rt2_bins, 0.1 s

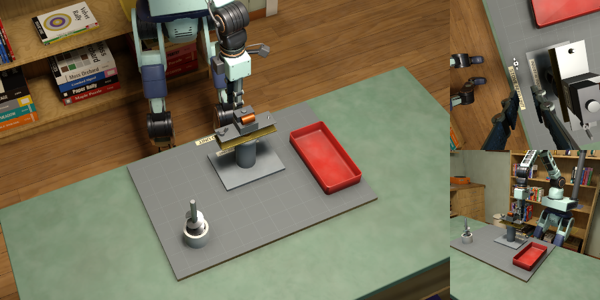R 564 82 173, 0 1 -100, 97 24 0, 27. Base. Camera 1741 -119 1388, -64 9 -77, 18 98 -3

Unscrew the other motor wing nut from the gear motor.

0 134 119 141 128 128 128 205 128 128 128
